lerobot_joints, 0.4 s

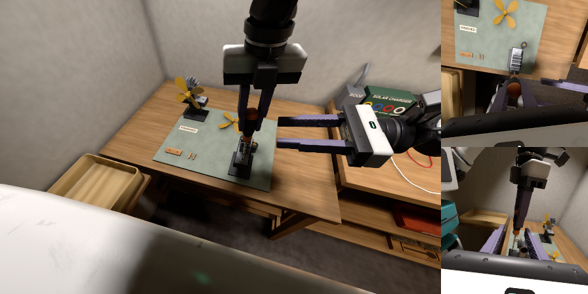R joints 50 60 -53 112 -41 50 -68, 410 -55 293, -1 97 -23, 100 1 0, 56. L joints 137 8 -125 93 -41 69 77, 421 22 286, -1 -1 -100, 28 -96 1, 28. Torso joints 395. Base. Head 15 53. Camera 141 19 555, 58 16 -80, 26 -97 0
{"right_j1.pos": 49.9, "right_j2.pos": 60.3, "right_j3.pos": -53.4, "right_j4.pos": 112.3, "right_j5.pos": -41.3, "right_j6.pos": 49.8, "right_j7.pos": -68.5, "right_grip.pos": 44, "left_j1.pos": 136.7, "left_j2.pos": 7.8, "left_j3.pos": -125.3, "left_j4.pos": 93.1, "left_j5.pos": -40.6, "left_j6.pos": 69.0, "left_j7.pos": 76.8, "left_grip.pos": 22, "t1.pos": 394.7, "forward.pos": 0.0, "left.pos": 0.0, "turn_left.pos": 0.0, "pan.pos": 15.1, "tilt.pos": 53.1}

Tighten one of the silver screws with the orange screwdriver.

{"right_j1.pos": 49.9, "right_j2.pos": 60.3, "right_j3.pos": -53.3, "right_j4.pos": 112.3, "right_j5.pos": -41.3, "right_j6.pos": 49.8, "right_j7.pos": -68.4, "right_grip.pos": 44, "left_j1.pos": 139.7, "left_j2.pos": 5.3, "left_j3.pos": -129.6, "left_j4.pos": 93.2, "left_j5.pos": -36.0, "left_j6.pos": 66.2, "left_j7.pos": 115.9, "left_grip.pos": 15, "t1.pos": 394.3, "forward.pos": -0.1, "left.pos": 0.0, "turn_left.pos": 0.0, "pan.pos": 15.1, "tilt.pos": 53.0}
